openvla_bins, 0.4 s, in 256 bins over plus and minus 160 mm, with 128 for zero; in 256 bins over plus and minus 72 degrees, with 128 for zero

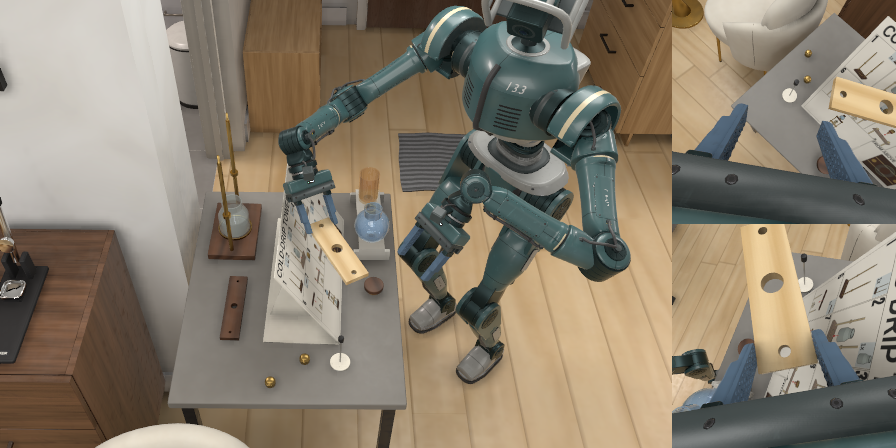R -36 0 1623, 30 94 16, -88 33 -33, 57. L 170 82 1448, -55 77 33, -53 -63 56, 74. Base. Camera 1450, 2 -67 -74

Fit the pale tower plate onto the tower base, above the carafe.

88 65 124 128 127 127 110 128 128 128 128 128 128 170 128 128 128
